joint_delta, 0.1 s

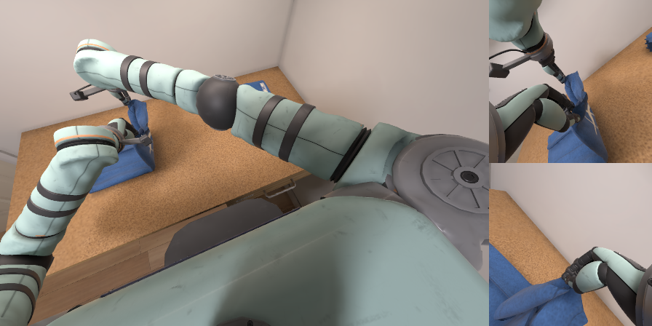R joints 89 -11 -48 26 56 -71 68, 605 168 983, -2 8 -100, 99 16 -1, 0, tips 11 42 100, 17 43 104, 3 49 106. L joints 33 38 -32 131 55 -120 104, 454 157 980, 18 -8 -98, -98 -14 -16, 0, tips 14 -36 103, 18 -49 105, 5 -47 105. Torso joints 290. Base. Camera 93 -23 1396, 38 -19 -91, -38 -92 3

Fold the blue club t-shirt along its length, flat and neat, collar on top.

R494506499514499493506500t503507497i499491496m501493497 L501497498499499497502500t504468480i498526486m500511494 B500501500
